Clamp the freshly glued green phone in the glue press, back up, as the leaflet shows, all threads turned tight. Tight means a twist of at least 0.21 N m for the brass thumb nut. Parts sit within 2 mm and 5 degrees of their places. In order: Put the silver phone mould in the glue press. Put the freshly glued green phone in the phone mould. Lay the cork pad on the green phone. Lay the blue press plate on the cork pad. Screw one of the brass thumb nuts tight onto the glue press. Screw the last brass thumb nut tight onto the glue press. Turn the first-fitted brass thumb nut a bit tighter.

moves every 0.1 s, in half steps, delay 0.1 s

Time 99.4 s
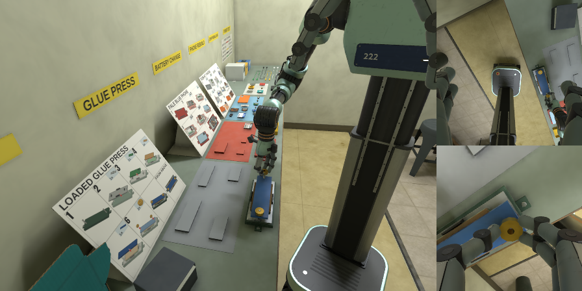C530 R537645445500600500569500572020t500482645i512519646m488518646e575575514 L539517326500600500423500563126t500575645i512426647m488426647e607484359

R503508500
R501508502
R500508500
R503508500
R503506500
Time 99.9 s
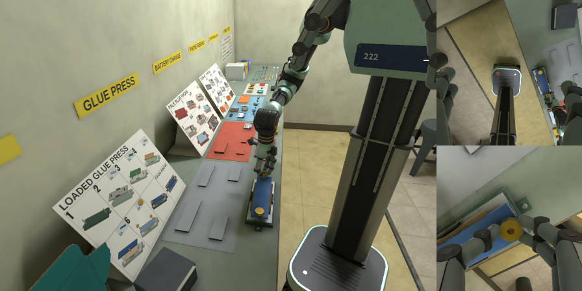C530 R537648445500600500569500572020t500482645i512519646m488518646e576576513 L539517326500600500423500563126t500575645i512426647m488426647e607484359

R503504500
hold
hold
R501500502500546500500t500512495i500489496
R501500502500592500500t500513495m500490496
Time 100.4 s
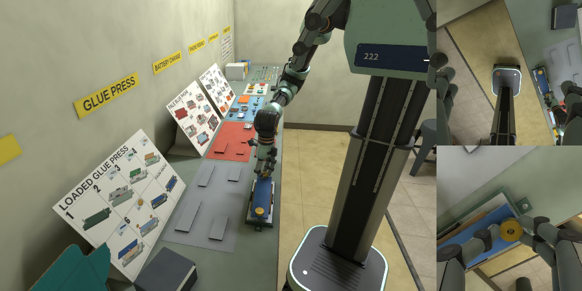C530 R537649445500600500577500564020t500482645i512518646m488518646e576576513 L539517326500600500422500563126t500575645i512426647m488426647e607484359

R500498503500612500500
R502498503500614500500
R502498503501614502500
R502498503501616502500
R502498503500614500500
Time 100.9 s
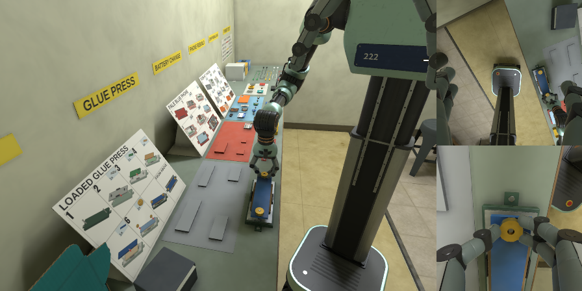C530 R537649445500600501594500466019t500482645i512518646m488518646e576576513 L539517326500600500423500563126t500575645i512426647m488426647e607484359

R502498503498612501500
R504498502498614501500
R504498502500614500500
R503498500500614500500
R503498500501614502500
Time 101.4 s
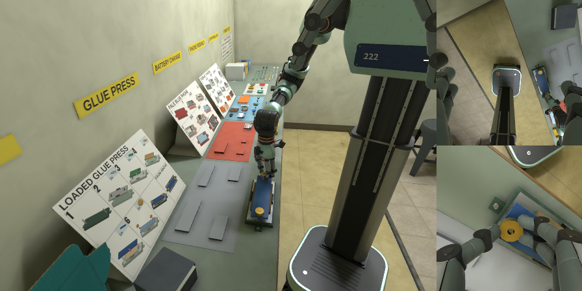C530 R537649446500600500520500402019t500482645i512518646m488518646e576576514 L539517326500600500423500563126t500575645i512426647m488426647e607484359

R503498500501616502500
R503498500500614500500
R503498500498612501500
R502498499498612501500
R502496499500614500500
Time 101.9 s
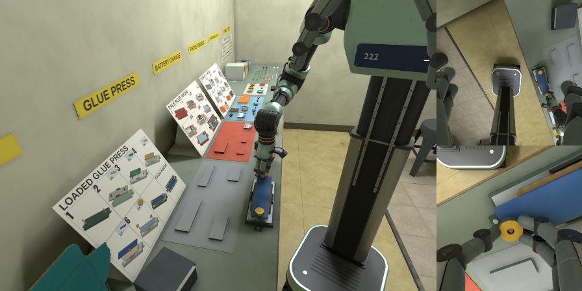C530 R538649445500600500426500433019t500482645i512518646m488518646e577576514 L539517326500600500423500563126t500575645i512426647m488426647e607484359

R502496499500614500500
R502498499501616502500
R502496499501614502500
R502496499498614501500
R502496499498614501500
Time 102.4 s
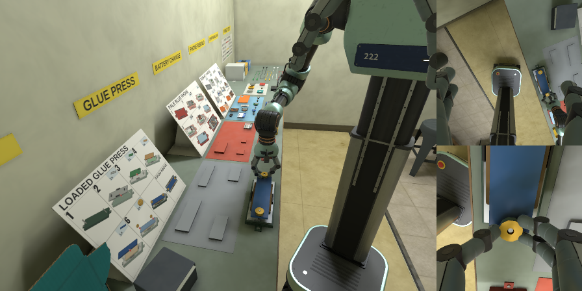C530 R538649445500600500405500530019t500482645i512518646m488518646e577576513 L539517326500600500422500563126t500575645i512426647m488426647e607484359

R502496499500614500500
R499496498501614502500
R500496500501614502500
R500496500501616502500t500510496i500492497m500493498
R500496500500616500500t500503499i500497499m500498499
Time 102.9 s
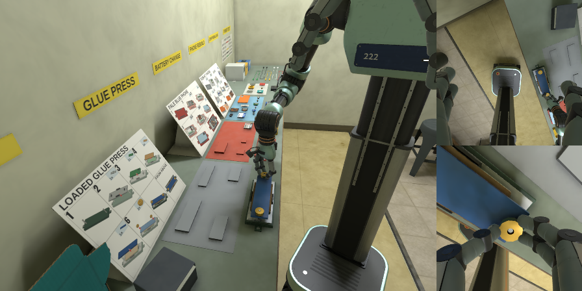C530 R538649445500600500478500598020t500481645i512518646m488518646e577577512 L539517326500600500423500563126t500575645i512426647m488426647e607484359

R500496500498606501500t500499500i500501500m500501500
R500496500498568501500t500498500i500502500m500502500
R501496502500526500500t500497500i500503500m500503500
R503498500t500497500i500503500
hold
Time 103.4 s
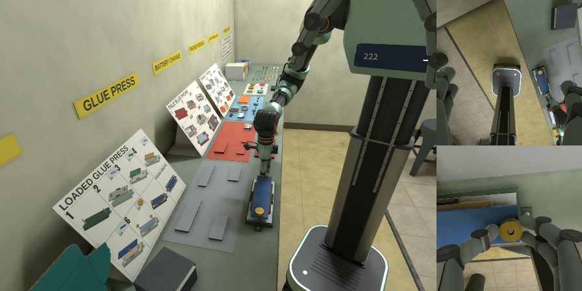C530 R537648445500600500528500596027t500478645i512521646m488522646e576576513 L539517326500600500423500563126t500575645i512426647m488426647e607484359

R504498499500492500500t500497500i500502500m500502500
R503498500500454500500i500502500m500502500
R504498502500412500500t500498500i500502500m500502500
R504498502500388500500
R506498501500386500500t500499500
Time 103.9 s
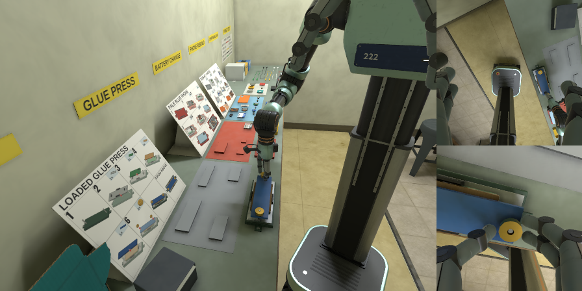C530 R537648445500600500476500597033t500475645i512524646m488524646e576576513 L539517326500600500422500563126t500575645i512426647m488426647e607484359

R506498501500384500500m500501500
R504498502500386500500
R504498502500384500500
R503498500500386500500i500501500
R503498500500384500500
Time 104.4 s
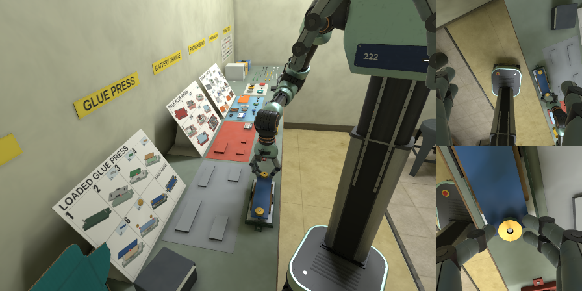C530 R538648445500600500404500528034t500474645i512524646m488525646e577576513 L539517326500600500422500563126t500575645i512426647m488426647e607484359

R501498502500382500500
R502498503500382500500
R502498503500384500500
R501498502500386500500
R501498502500384500500
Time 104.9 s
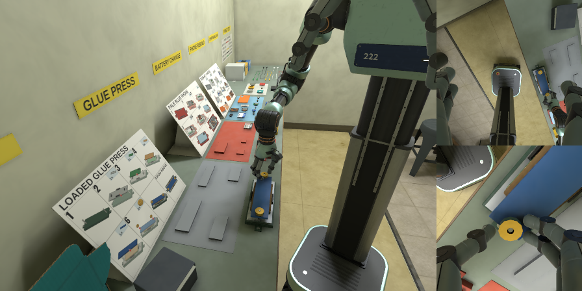C530 R538648445500600500428500430034t500474645i512525646m488525646e577576513 L539517326500600500423500563126t500575645i512426647m488426647e607484359

R500498500500384500500
R500496500500386500500
R500496500500386500500
R501498502500384500500
R500498500500384500500
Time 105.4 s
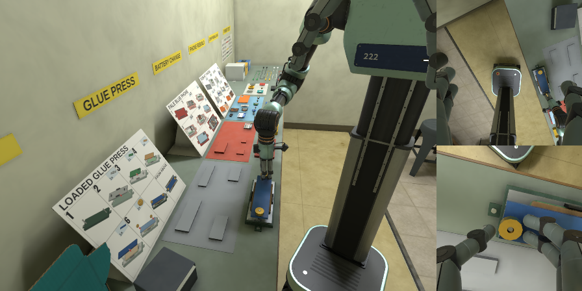C530 R537648446500600500535500406034t500474645i512525646m488525646e576576514 L539517326500600500423500563126t500575645i512426647m488426647e607484359

R502498499500384500500
R502498499500386500500
R502498499500386500500
R502498499500384500500
R502498499500384500500
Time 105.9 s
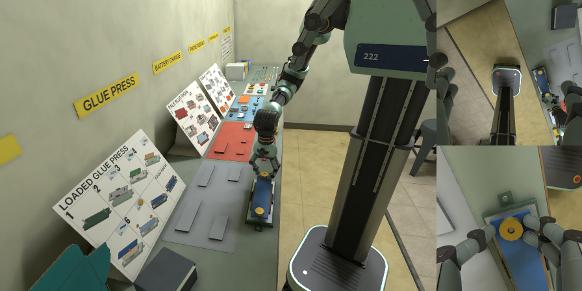C530 R537648445500600500596500472034t500474645i512525646m488525646e576576514 L539517326500600500423500563126t500575645i512426647m488426647e607484359

R502498499500382500500
R503498498500384500500t500504500i500497500m500497500
R504498499501384502500t500511500i500489500m500489500
R504498499501394502500t500503500i500498500m500498500
R504498499500432500500t500501500i500499500m500499500
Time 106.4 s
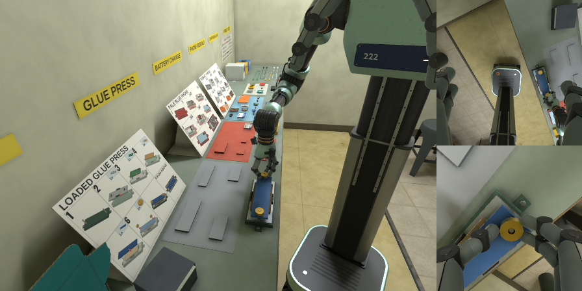C530 R537648445500600500568500573024t500480645i512521647m488520647e576576513 L539517326500600500423500563126t500575645i512426647m488426647e607484359

R503498500500472500500t500503499i500498499m500498499
R501498502t500510497i500492498m500492498
Rt500515495i500488497m500488497
R501498502500508500500t500512495i500491497m500490497
R501498502500546500500t500510496i500493498m500491497
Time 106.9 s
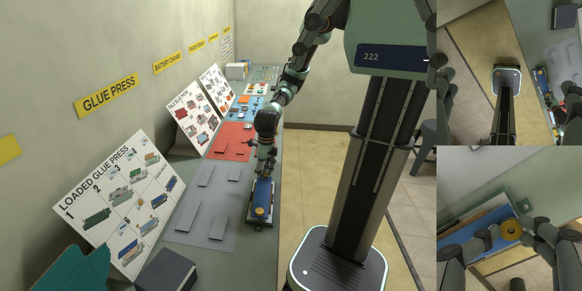C530 R537648445500600500569500573020t500482645i512518646m488519646e576576513 L539517326500600500422500563126t500575645i512426647m488426647e607484359

R501498502500590500500m500492497
R501498502500612500500t500509497
R502498503500614500500t500510497
R502498503501616502500t500512495i500492497m500490497
R502498503501614502500t500513495i500491497m500489497
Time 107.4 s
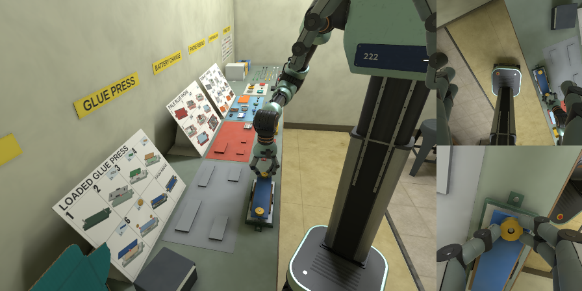C530 R537648445500600500600500492020t500482645i512518646m488519646e576576513 L539517326500600500423500563126t500575645i512426647m488426647e607484359

R504498502500616500500t500514495i500490497
R504498502498614501500
R504498502498614501500
R503498500500614500500
R503498500500614500500
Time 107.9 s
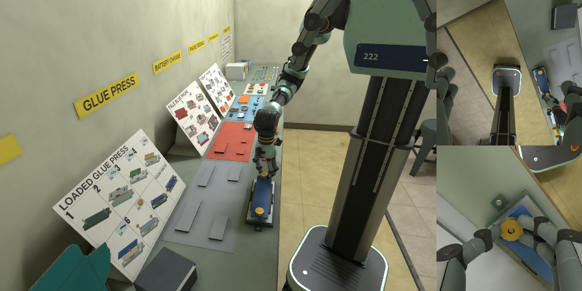C530 R537648446500600500544500410020t500482645i512518646m488519646e576576514 L539517326500600500423500563126t500575645i512426647m488426647e607484359

R504498499500618500500t500512495i500491497
R504498499501614502500t500513494i500490496m500489496
R504498499500614500500t500512495i500491497m500490497
R503498498500614500500t500511496i500493498m500491497
R502498499500616500500t500510496i500494498m500492497
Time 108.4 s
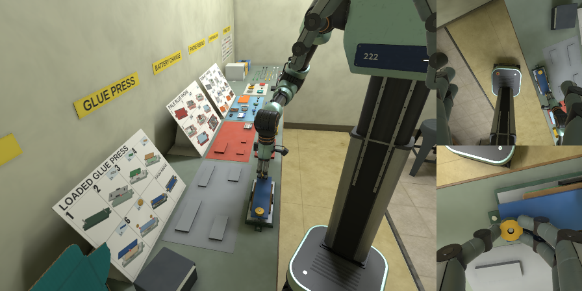C530 R538649445500600500443500418020t500482645i512518646m488519646e576576514 L539517326500600500423500563126t500575645i512426647m488426647e607484359

R502498499500616503500m500493498
R502498499500616503500t500511496i500493498m500492498
R502498499500616500500t500513495i500492498m500491497
R502498499500614500500t500515494i500491497m500489496
R502498499500614500500
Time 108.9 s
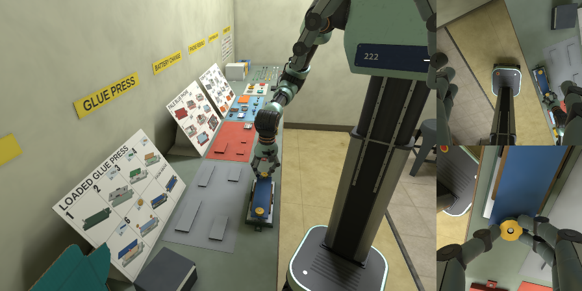C530 R538649445500600500400500507020t500481645i512518646m488518646e577576513 L539517326500600500422500563126t500575645i512426647m488426647e607484359

R502498499501616502500m500490497
R500498497501616502500
R500498500501616502500
R500498500498616501500
R500498500498616501500t500511496i500493498m500492497
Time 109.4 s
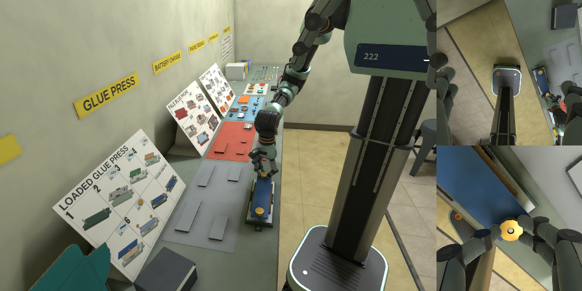C530 R538649445500600500458500591020t500482645i512518646m488518646e577577513 L539517326500600500423500563126t500575645i512426647m488426647e607484359

R500498500500614500500t500504499i500498499m500497499
R498498501500608500500t500499500i500501500m500501500
R500498500501568502500t500498500i500502500m500502500
R503498500501528502500t500497500i500503500m500503500
Rt500497500i500504500m500503500
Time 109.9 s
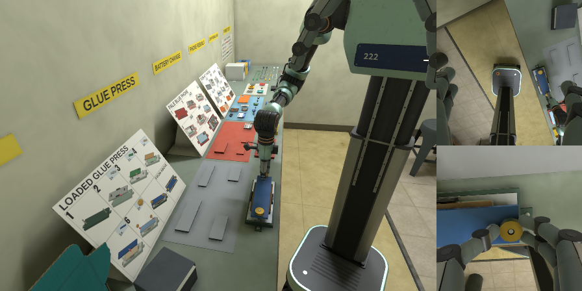C530 R537649444500600500528500596025t500479645i512520646m488522647e577577512 L539517326500600500423500563126t500575645i512426647m488426647e607484359

hold
R503498500500492500500t500497500i500503500m500502500
R504498502500454500500t500497500
R504498502500412500500
R504498502500390500500i500501500
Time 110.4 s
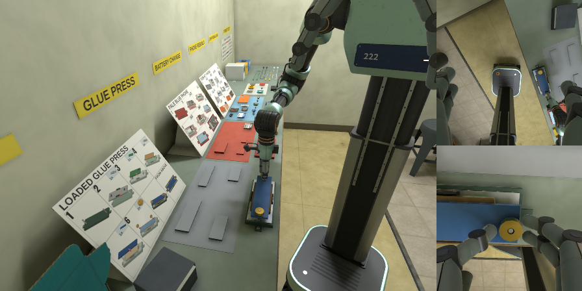C530 R538649445500600500486500599033t500475645i512524646m488524647e577577513 L539517326500600500422500563126t500575645i512426647m488426647e607484359

R503498500500384500500t500499500
R503498500500384500500
R503498500500384500500
R504498502500386500500
R504498502500382500500
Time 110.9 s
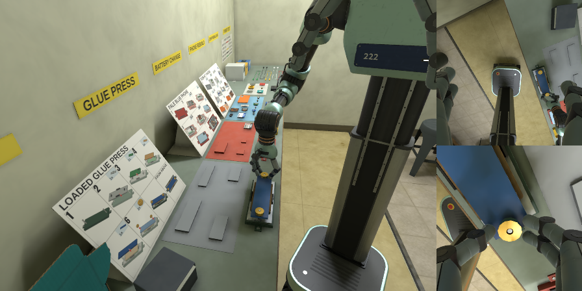C530 R538649445500600500412500547034t500474645i512525646m488524647e577576513 L539517326500600500422500563126t500575645i512426647m488426647e607484359

R504498502500384500500
R503498500500384500500
R501498502500386500500
R501498502500384500500
R501498502502386499500
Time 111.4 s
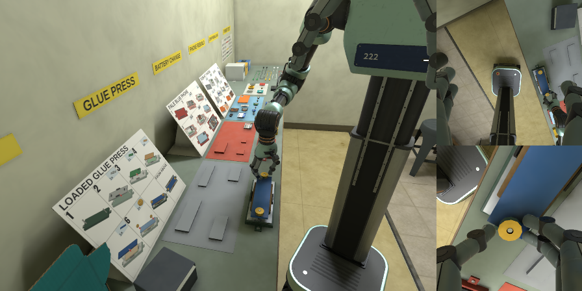C530 R538649445500600500415500447034t500474645i512525646m488524647e577576514 L539517326500600500422500563126t500575645i512426647m488426647e607484359

R501498502502384499500
R501498502500384500500
R501498502500384500500
R500498500500386500500
R500498500500386500500
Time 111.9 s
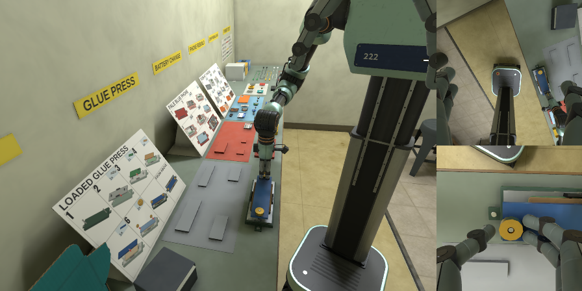C530 R537649446500600500504500400034t500474645i512525646m488524647e576576514 L539517326500600500423500563126t500575645i512426647m488426647e607484359

R502498499500384500500
R502498499500386500500
R502498499500384500500
R502498499500386500500
R502498499500384500500
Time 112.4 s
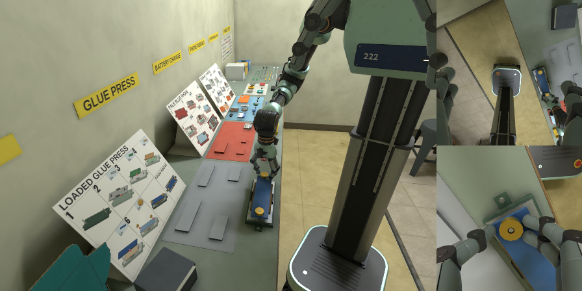C530 R537649445500600500593500463034t500474645i512525646m488524647e576576513 L539517326500600500423500563126t500575645i512426647m488426647e607484359

R502498499500384500500
R502498499500386500500
R504498499500384500500t500504500i500497500m500496500
R504498499500382500500t500511500i500489500m500490500
R504498499500392500500t500504499i500498500m500497499
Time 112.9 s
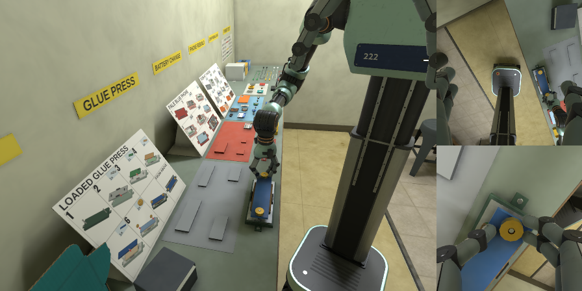C530 R537649445500600500579500562023t500480646i512520647m488520647e576576513 L539517326500600500423500563126t500575645i512426647m488426647e607484359

R503498500500432500500t500502500i500499500m500499500
Rt500504499i500497499m500496499
Rt500510497i500492498m500492498
Rt500509497i500493498
R503498500501508502500t500510496i500493498m500490497
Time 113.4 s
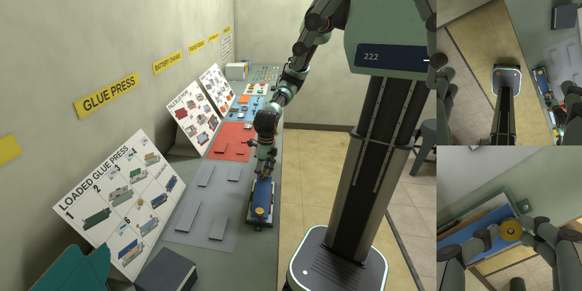C530 R537649445500600500565500576021t500481645i512518646m488520647e576576513 L539517326500600500422500563126t500575645i512426647m488426647e607484359

R501498502501546502500
R501498502500588500500
R501498502500612500500
R501498502500616500500t500510497i500493498
R501498502498614501500t500512496i500492498m500489497
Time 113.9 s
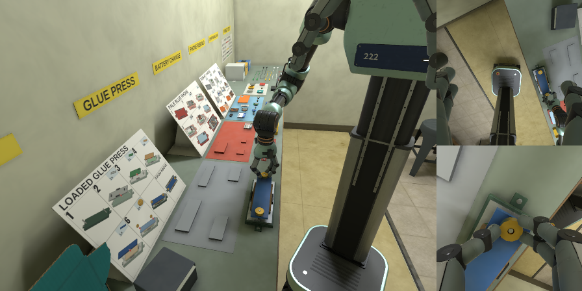C530 R537649445500600500599499512020t500482645i512518646m488519647e576576513 L539517326500600500423500563126t500575645i512426647m488426647e607484359

R502498503500614503500t500513495i500491497m500488496
R504498502501614502500t500513495i500490497m500487496
R503498500500616500500t500511496i500492497m500489496
R503498500500616500500t500513495i500491497m500488496
R503498500500614500500i500490497
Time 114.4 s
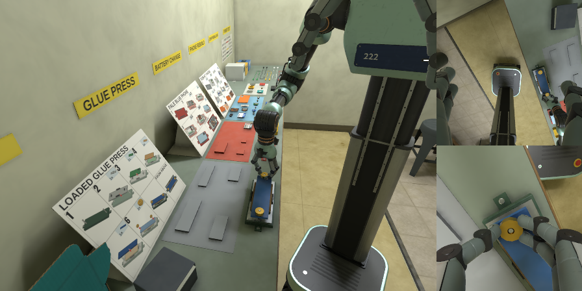C530 R537649445500600500552500415020t500482645i512518646m488519646e576576513 L539517326500600500423500563126t500575645i512426647m488426647e607484359

R503498500500616500500t500511496i500492498m500490497
R503498500500614503500t500513495i500491497m500488496
R503498500501616502500i500490497
R503498500500618500500
R503498500500614500500
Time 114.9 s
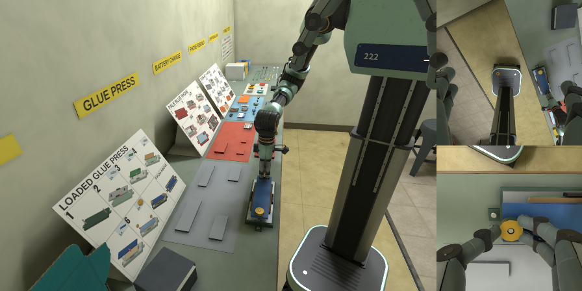C530 R538649445500600500461500408020t500482645i512518646m488519646e576576513 L539517326500600500422500563126t500575645i512426647m488426647e607484359

R503498500500614503500
R502498499501616502500
R502498499500618500500
R502498499500616500500
R502498499501614502500
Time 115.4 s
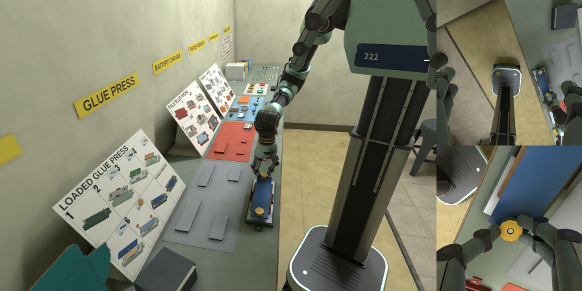C530 R538649445500600500401500487019t500482645i512517646m488518646e577576513 L539517326500600500422500563126t500575645i512426647m488426647e607484359

R502498499501616502500
R502498499498616501500
R500498500498616501500
R500498500500614500500
R500498500500616500500t500513495i500492497m500490497
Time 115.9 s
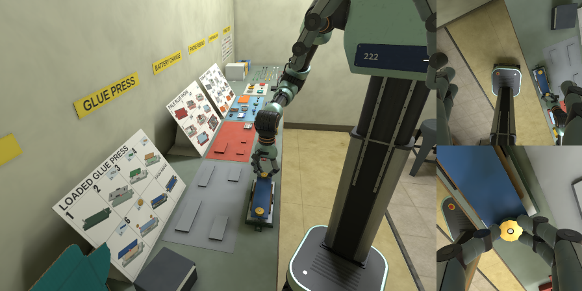C530 R538649445500600500439500579019t500481645i512517646m488518646e577576513 L539517326500600500423500563126t500575645i512426647m488426647e607484359

R500498500501616502500t500510496i500494497m500492497
R500498500501612502500t500503499i500498499m500497499
R500498500500608500500t500499500i500501500m500501500
R501498502500572500500t500498500i500502500m500502500
Rt500497500i500503500m500503500
